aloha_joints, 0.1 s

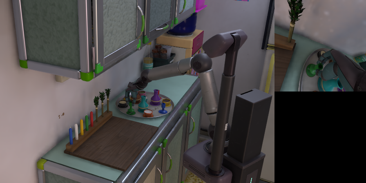R joints -12 24 3 91 -15 29 21, 615 144 69, 0 0 -100, 100 9 0, 15, tips 15 32 124, 24 63 125, 6 63 125, -10 43 56, -22 42 51. Torso joints 549. Base. Camera -867 1236 976, 72 -55 -41, -60 -80 3
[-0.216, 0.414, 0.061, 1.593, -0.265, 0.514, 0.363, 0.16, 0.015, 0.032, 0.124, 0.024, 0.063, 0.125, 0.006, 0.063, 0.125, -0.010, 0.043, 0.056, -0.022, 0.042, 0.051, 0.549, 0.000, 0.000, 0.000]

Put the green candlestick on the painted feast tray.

[-0.233, 0.411, 0.044, 1.621, -0.284, 0.475, 0.388, 0.01, 0.016, 0.045, 0.120, 0.023, 0.058, 0.123, 0.006, 0.057, 0.123, -0.010, 0.042, 0.056, -0.021, 0.042, 0.051, 0.549, 0.000, 0.000, 0.000]
